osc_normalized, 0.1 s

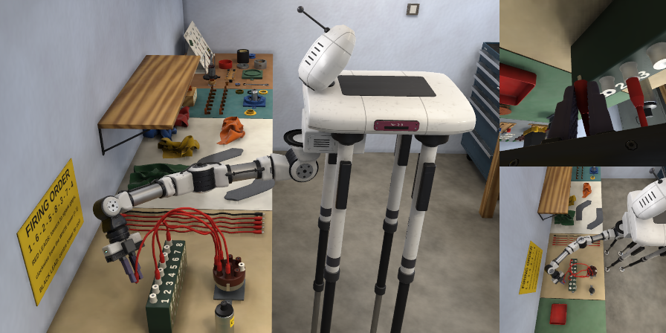R 743 457 155, -40 41 -82, -65 -76 -6, 12. Base. Camera 344 1630 1202, 4 -87 -49, -100 -5 0

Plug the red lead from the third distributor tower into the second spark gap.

[-0.083, 0.000, 0.027, 0.006, 0.038, 0.089, 1.00, 0.000, 0.000, 0.000]
